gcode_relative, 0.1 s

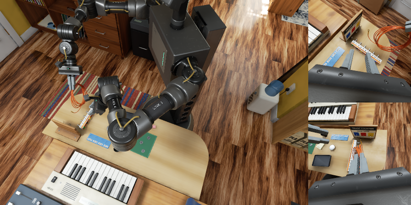R 608 -8 197, 23 64 -73, 94 -35 0, 4. L 533 147 172, 62 -17 -77, -26 -97 0, 33. Base. Camera 378 671 1054, -18 -46 -87, -95 30 3

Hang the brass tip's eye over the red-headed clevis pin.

T1 G91 G1 X12.7 Y-3.2 Z-15.3 A-0.1 B-0.3 C0.6 S0.4
